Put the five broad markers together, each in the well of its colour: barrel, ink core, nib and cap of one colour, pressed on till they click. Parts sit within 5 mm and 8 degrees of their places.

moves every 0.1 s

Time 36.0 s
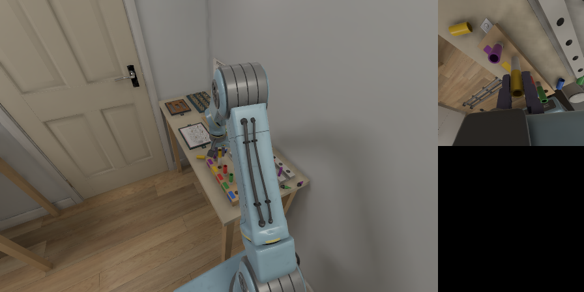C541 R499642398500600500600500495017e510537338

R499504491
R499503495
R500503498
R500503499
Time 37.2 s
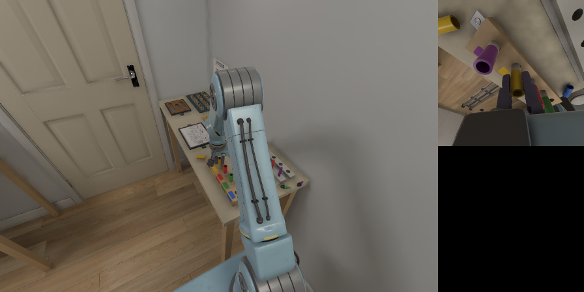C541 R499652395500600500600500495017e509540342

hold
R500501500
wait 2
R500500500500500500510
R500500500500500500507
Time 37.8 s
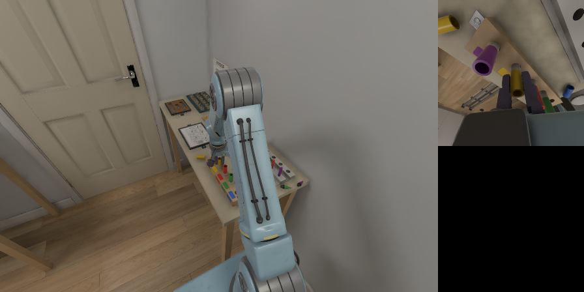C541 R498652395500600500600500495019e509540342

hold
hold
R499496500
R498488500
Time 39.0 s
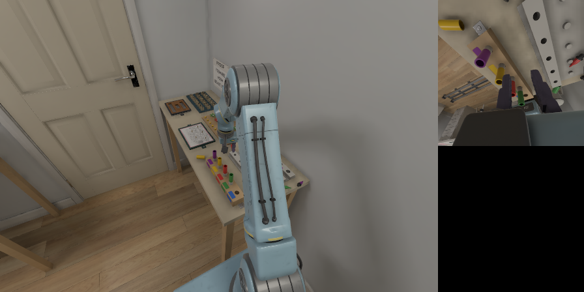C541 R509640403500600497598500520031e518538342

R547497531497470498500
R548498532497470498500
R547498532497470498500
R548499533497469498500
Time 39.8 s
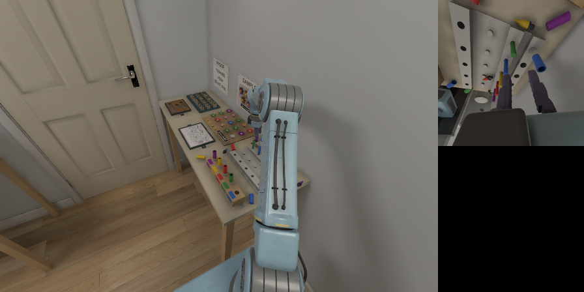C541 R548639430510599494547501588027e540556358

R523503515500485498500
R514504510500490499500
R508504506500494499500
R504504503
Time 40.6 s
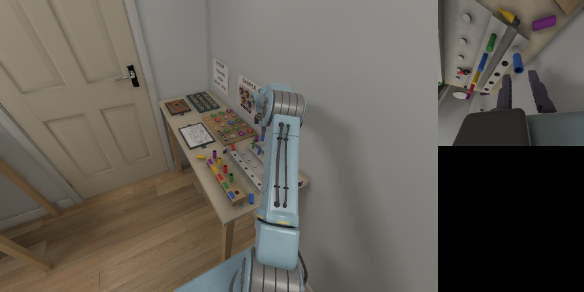C541 R556641435513599495531500595027e543562362

R500499500500499500500
hold
hold
hold
R500508501
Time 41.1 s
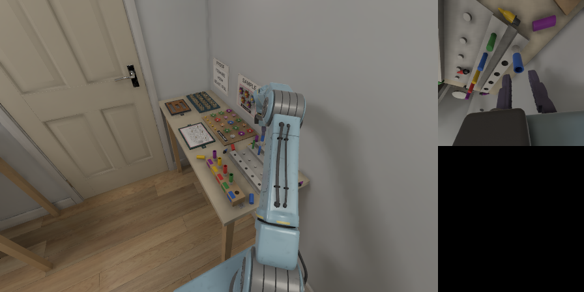C541 R556641435513599496531500595027e543562362

R500515502
R500522501
R500523500
R500519500
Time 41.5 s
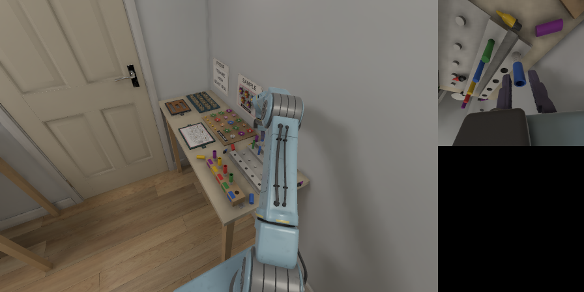C541 R556649436513599495531500595027e544565364

R500511501
R500504501
R501501503
hold
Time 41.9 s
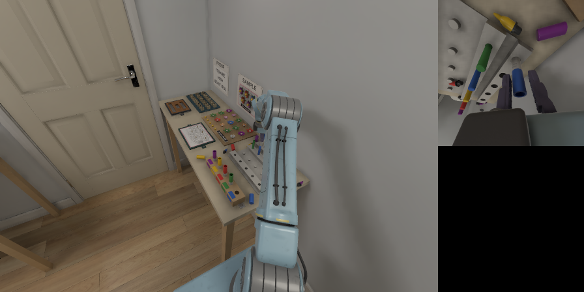C541 R556652437513599496531500595027e544567365

hold
hold
R500500500500500500487
hold
hold
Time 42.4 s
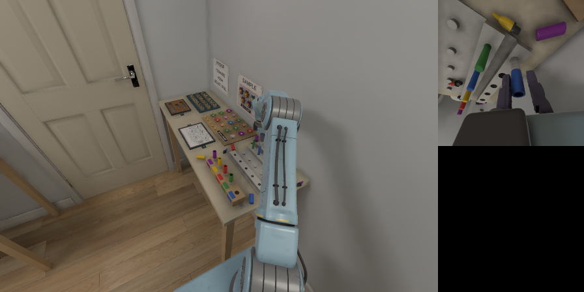C541 R556652437513599496531500595019e544567365

hold
R500500500500500500495
hold
hold
hold
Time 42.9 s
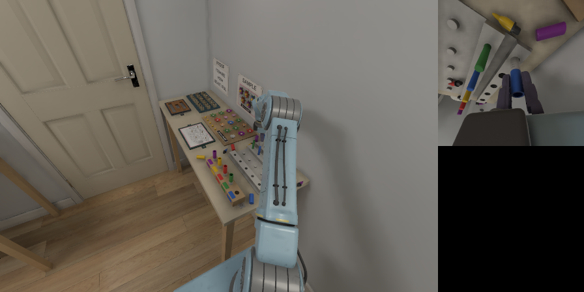C541 R556652437513599496531500595017e544567365

R500492500
R500482500
R499473498501501500500
R497470495500503500500
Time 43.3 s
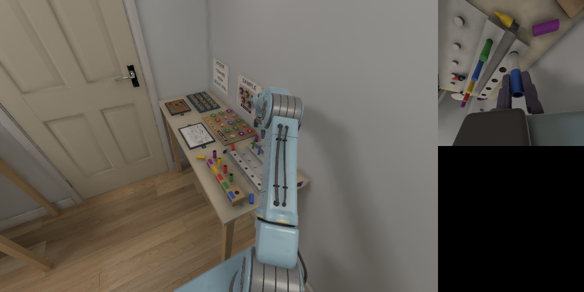C541 R556645436513599496531500595017e544564363

R494469489500506500500
R491473483500509500500
R486478474500513500500
R482482466499517500500
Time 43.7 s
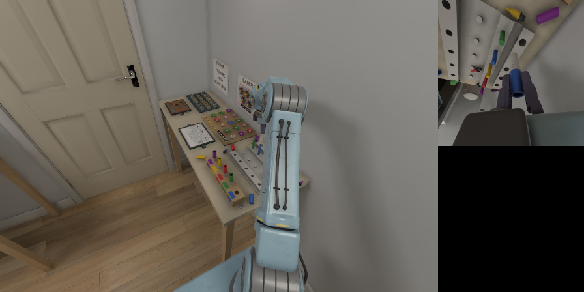C541 R552634429513599495544499590017e540553356

R478488459499521500500
R474494454500524501500
R472499451500525501500e488470470
R472503451500525500500
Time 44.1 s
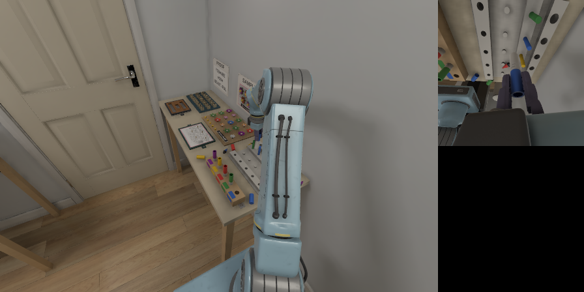C541 R542630410509599491571500570017e535540344

R473506451500526500500
R473508451500525500500
R473509451499525500500
R472509452499525501500
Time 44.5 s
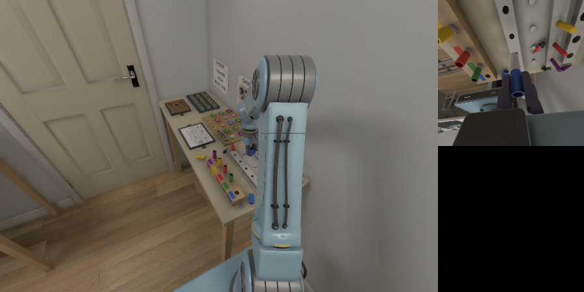C541 R530634388506599488592500538017e528531332

R473510454500524501500
R476510456500523500500
R480510464499519500500
R484509472499515500500
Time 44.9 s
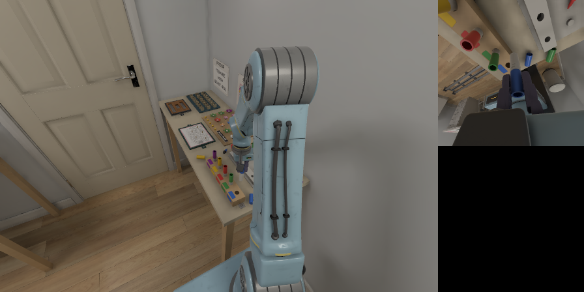C541 R520638370501599486600500506017e524526324

R489508482500510500500
R493506490500506500500
R497504495
R499503497500501500500
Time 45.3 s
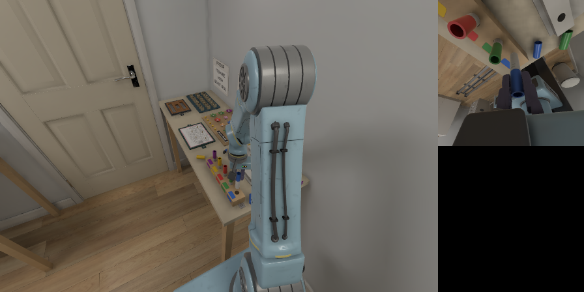C541 R517641364500599486600500495017e522525322

R499502498
hold
hold
hold
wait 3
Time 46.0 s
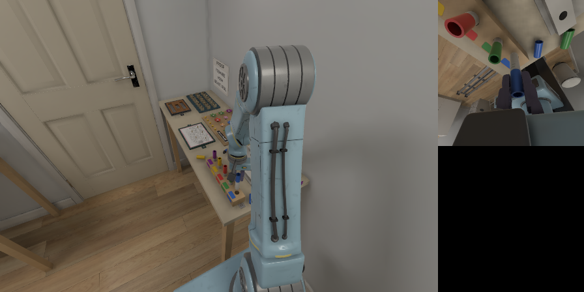C541 R516641364500599486600500495017e522525322

R500501495499500500500
R500503491
R500503492499500500500
R500503495
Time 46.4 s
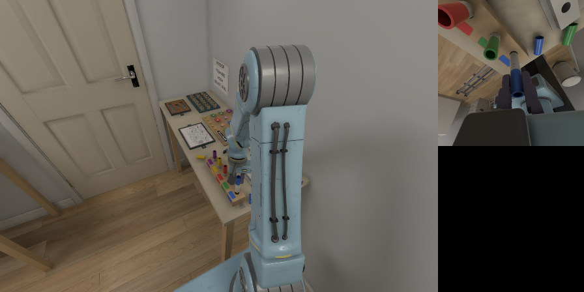C541 R516642361500599485600500495017e522525322

R500503498
R500504500
R500504500
R500505500
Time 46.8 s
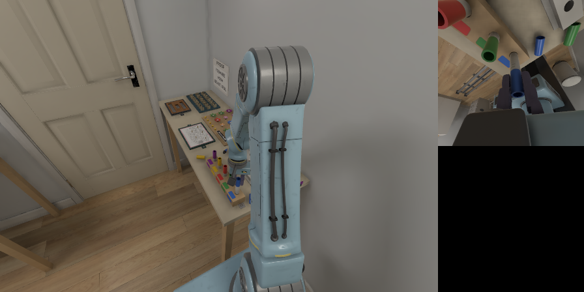C541 R516644360500599485600500495017e521526323

R500508500
R500512500
R500515500
R500515500
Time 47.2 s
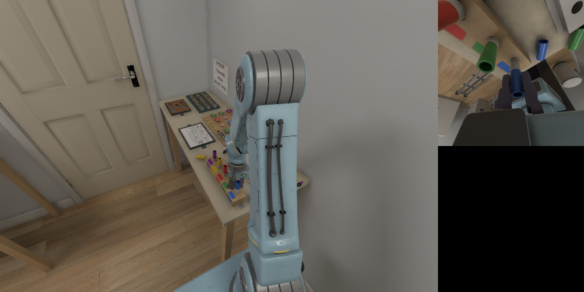C541 R516649361500599485600500495017e521528327

R500511500
R500506499
R500502500
hold
hold
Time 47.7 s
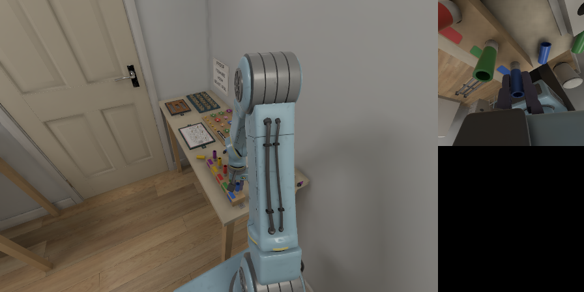C541 R516652361500599485600500495017e521529330

hold
R500500500500500500510
R500500500500500500508
hold
hold
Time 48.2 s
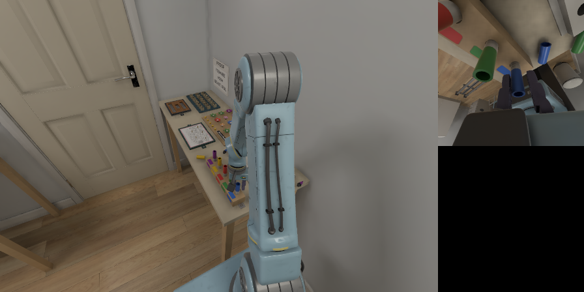C541 R516652361500599485600500495025e521529330

R499496500
R498489500
R498482500
R499477500
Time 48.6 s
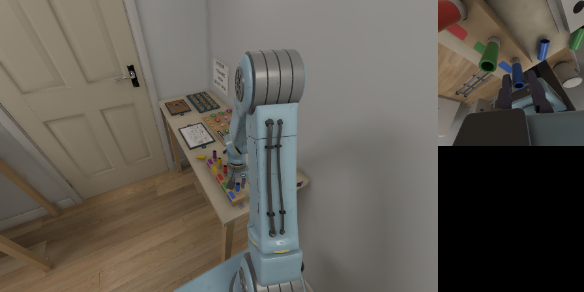C541 R516647361500599485600500495025e521527326

R502478503
R507484508
R515490517500500500495
R523493526
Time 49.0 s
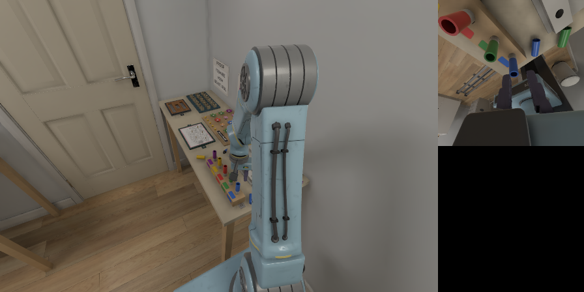C541 R519640364500599485600500495024e523525322

R529494533
R534496537
R537500537501500500500
R540504535
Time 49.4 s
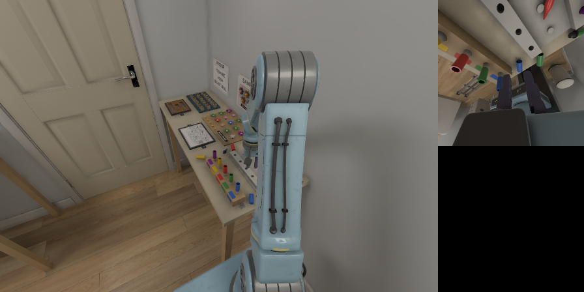C541 R533638380499599485600500495020e528530330

R542507532
R543510531
R540511526
R534511520
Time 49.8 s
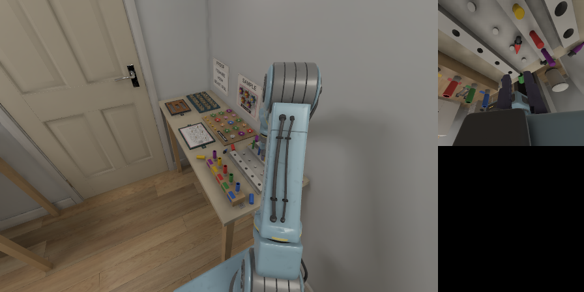C541 R551642393499599486600500495020e537537341

R525509514
R517507509
R510504505
R506502503
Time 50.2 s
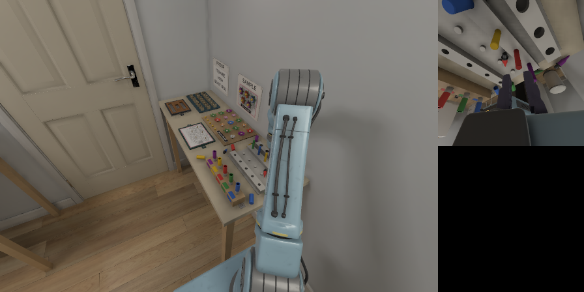C541 R559645397499599486600500495020e541542345

R503501502
hold
hold
hold
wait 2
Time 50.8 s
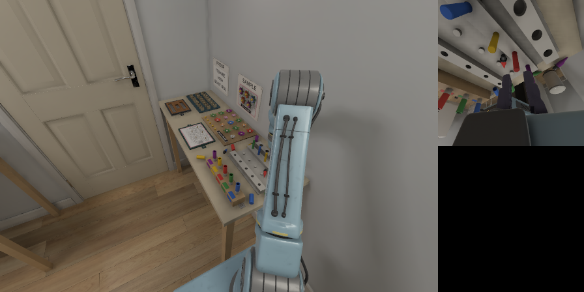C541 R560645398499599486600500495020e541542346

R501507500
R501514500
R501514500
R501509500
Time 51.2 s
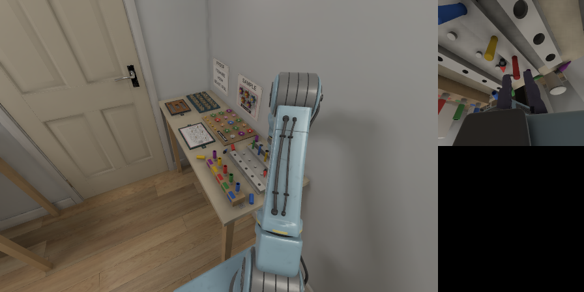C541 R560650398499599486600500495020e542544348

R502505500
R503502500
hold
hold
R500500501500500500489
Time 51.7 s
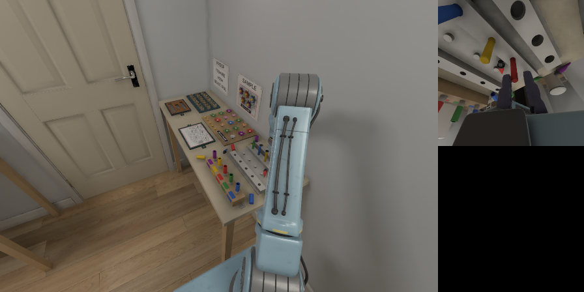C541 R561651398499599486600500495020e543545348

hold
R500500500
hold
hold
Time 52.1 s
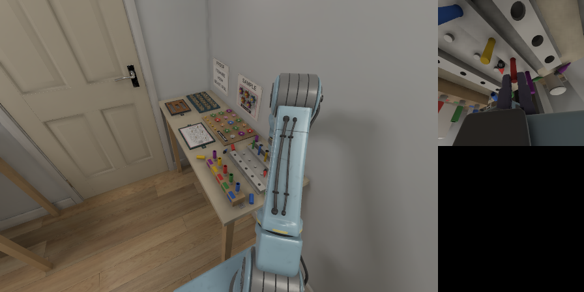C541 R561651398499599486600500495010e543545348

hold
R500492500500500500497
R499485499
R495484497
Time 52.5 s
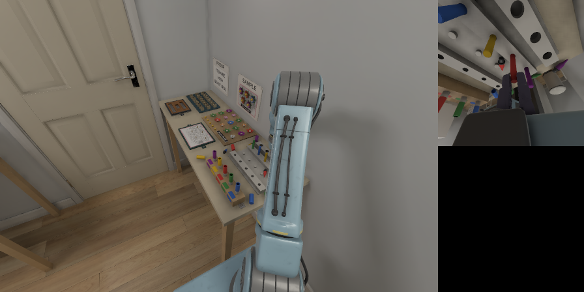C541 R561647398499599486600500495010e542543347

R489486495
R479484490
R470481485
R461479482
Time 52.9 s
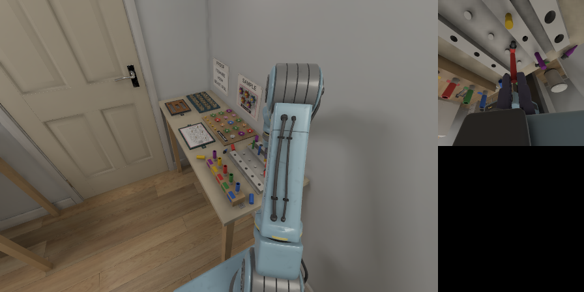C541 R550640392499599486600500495010e537537341

R456478482
R454477486
R452478490
R451480495
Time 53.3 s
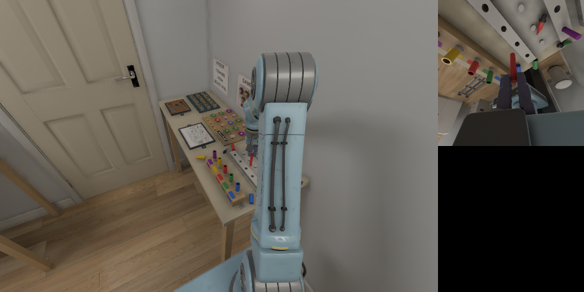C541 R530630387500599486600500495010e528530331

R451481498
R457485500
R465490500
R475496501
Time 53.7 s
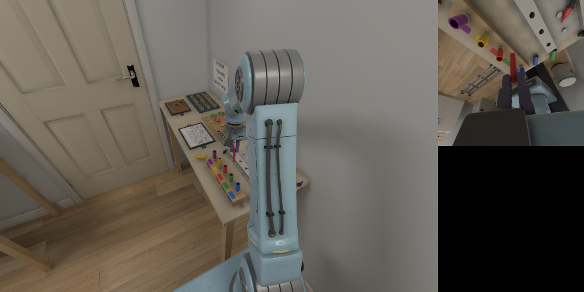C541 R513624387500599486600500495010e521528327

R485501501
R492504501
R495503500
R498502500
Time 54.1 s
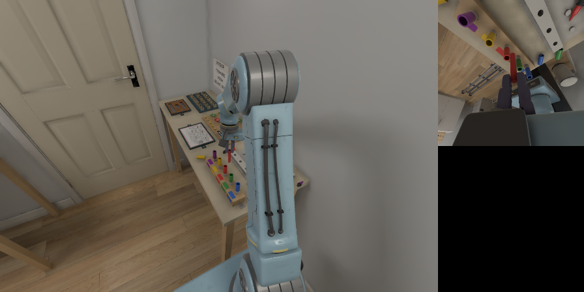C541 R509625387500599486600500495010e519528328

hold
hold
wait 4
R496501497500500501500
R493502494499500501500
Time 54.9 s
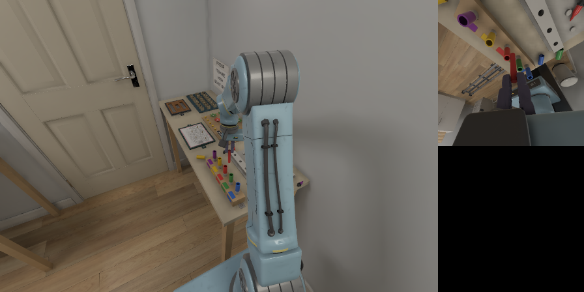C541 R509626386499599486600500495010e519528327

R492503494498500501500
R492503495498500501500
R495503497
R497502498
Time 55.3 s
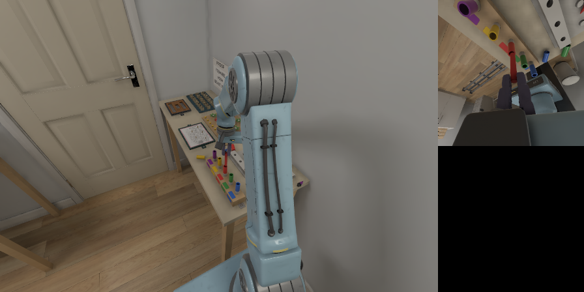C541 R506627384498599484600501495010e518529328

R499503499
R499504500
R500504500
R500505500
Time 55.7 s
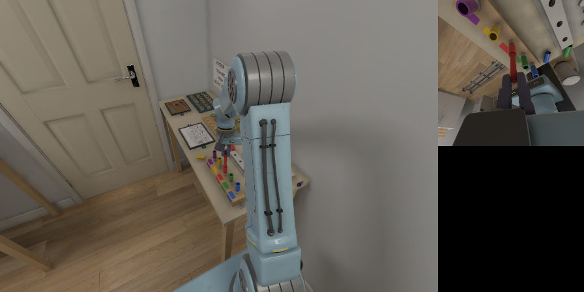C541 R505628384498599483600501495010e518529328

R500508500
R500513500
R500519500e503507511
R500524500e502509514
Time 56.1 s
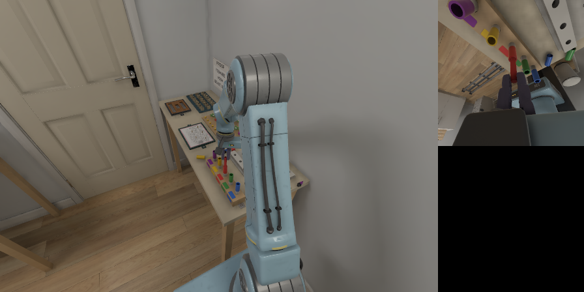C541 R505634384498599483600501495010e518531331

R501523500
R499519500
R500512500
R500507500
